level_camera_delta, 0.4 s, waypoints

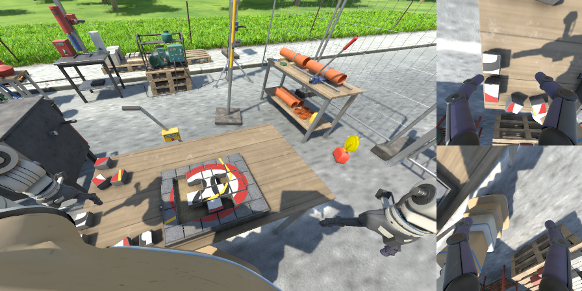R 381 476 93, 0 100 0, 88 0 -47, 126, tips 0 -74 146, 0 74 147. L -513 568 202, 1 100 0, 90 -1 43, 92, tips 0 55 146, 0 -54 147. Base. Camera 1483, 0 73 68, 100 0 0

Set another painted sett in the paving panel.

R500500501t500500500i500500500 L456524486500516502501t500500500i500499500 B500500500
